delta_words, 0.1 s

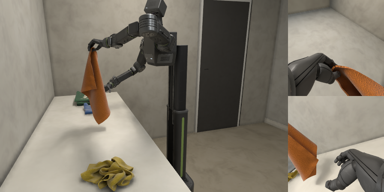R -328 367 1644, 26 37 -89, -96 0 -28, 52, tips 13 7 104, 18 71 105, 3 72 105, -11 72 102, -23 74 92. L -344 20 1341, -70 70 15, 63 71 -32, 0, tips 15 -40 102, 18 -52 106, 5 -47 105, -10 -42 102, -23 -44 92. Base. Camera 1372, 0 24 97, 100 2 0

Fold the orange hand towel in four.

R left 2 down 4 near 14 tipnear 2 ccw 3 open 1t500500500i500500500m500500500r500499500l500499500 L right 6 away 3 cw 7t504470478i498527488m500511494r500500500 B500500500
